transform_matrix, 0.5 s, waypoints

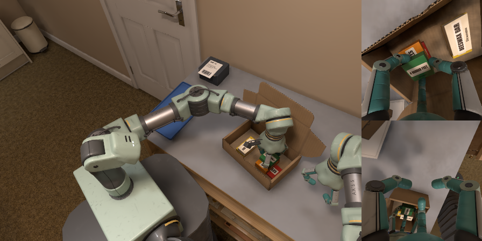R 532 -312 136, 0 0 -100, -99 16 0, 44, tips 0 -30 132, 26 15 133, -26 15 133. L 528 -103 63, 0 0 -100, -4 100 0, 49, tips 0 25 145, 31 -17 147, -32 -18 147. Base. Camera 62 -367 978, 27 55 -79, 79 -59 -14
right matrix: -0.160 -0.987 0.000 0.532 -0.987 0.160 -0.004 -0.312 0.004 0.000 -1.000 0.136; gripper: 0.044; thumb: 0.000 -0.030 0.132; index: 0.026 0.015 0.133; middle: -0.026 0.015 0.133
left matrix: -0.999 -0.044 -0.003 0.528 -0.044 0.999 0.000 -0.103 0.003 0.000 -1.000 0.063; gripper: 0.049; thumb: 0.000 0.025 0.145; index: 0.031 -0.017 0.147; middle: -0.032 -0.018 0.147
base: 0.000 0.000 0.000

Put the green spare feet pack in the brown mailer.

right matrix: -0.020 -0.999 0.041 0.533 -0.999 0.021 0.025 -0.310 -0.026 -0.041 -0.999 0.179; gripper: 0.035; thumb: 0.000 -0.026 0.132; index: 0.021 0.012 0.133; middle: -0.022 0.013 0.133
left matrix: -0.999 -0.045 -0.003 0.528 -0.045 0.999 0.001 -0.103 0.003 0.002 -1.000 0.064; gripper: 0.036; index: 0.032 -0.018 0.147
